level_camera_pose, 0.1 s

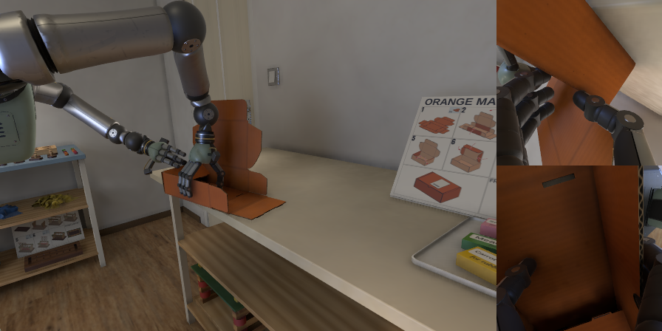R -165 297 916, -14 98 -11, -80 -17 -57, 100, tips 0 -61 143, 23 53 147, 0 56 147, -23 57 146. L -249 242 1072, 85 32 -41, 22 50 84, 22, tips 0 2 140, 23 -40 146, 0 -38 146, -23 -38 146. Base. Camera 326, -2 24 97, 100 7 0
R459574479486598489420483443100t500500500i500500500m500500500r500500500 L438561518585532459522550584022t500500500i500500500m500500500r500500500 B500500500

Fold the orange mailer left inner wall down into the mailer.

R458576479483598486420478444085t500505502m500499500r500496501 L437564517582545464509552585051t500530509i500510499
